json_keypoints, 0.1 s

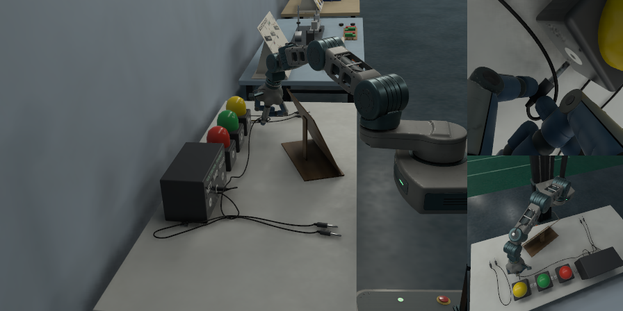R 575 -547 56, 25 -26 -94, -8 -97 24, 4, tips 0 -24 156, -24 0 99, 0 -1 147, -21 0 125. Base. Camera 486 1364 833, 10 -89 -44, -99 -8 -6
{"arm": {"points": [545.1, -516.7, 168.3, 575.4, -535.9, 53.1, 573.6, -558.9, 59.0], "thumb": [0.0, -24.0, 156.2], "index": [-23.5, 0.0, 98.6], "middle": [0.0, -1.2, 147.0], "ring": [-21.2, 0.0, 124.7]}, "base": [0.0, 0.0, 0.000]}

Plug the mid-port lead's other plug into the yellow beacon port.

{"arm": {"points": [558.3, -517.9, 168.6, 587.4, -538.2, 53.5, 585.9, -557.6, 58.2], "thumb": [0.0, -9.0, 149.1], "index": [-23.7, 0.0, 98.8], "middle": [0.0, -13.5, 137.5], "ring": [-20.3, 0.0, 125.0]}}
